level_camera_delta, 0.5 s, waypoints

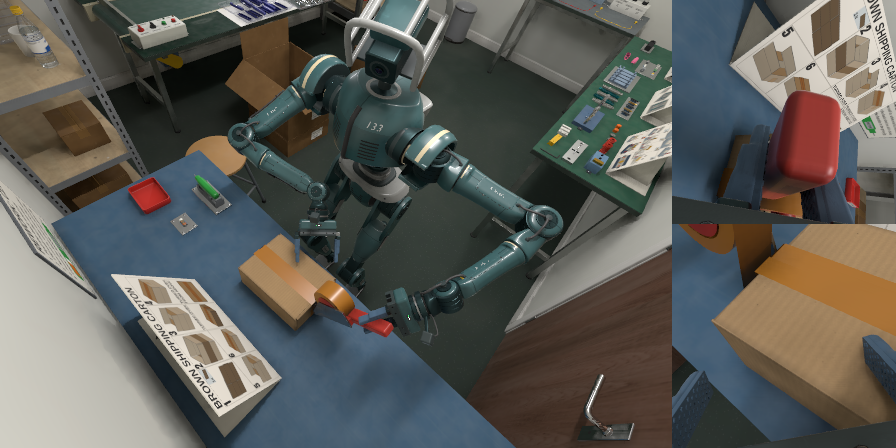R 43 903 483, 4 62 -78, -100 -4 -8, 110. L 166 789 245, -86 47 -20, -51 -75 42, 22. Base. Camera 1019, 9 82 56, 99 -11 0

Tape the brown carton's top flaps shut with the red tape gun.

R501510501504500496500 L471469523485500483478 B500500500
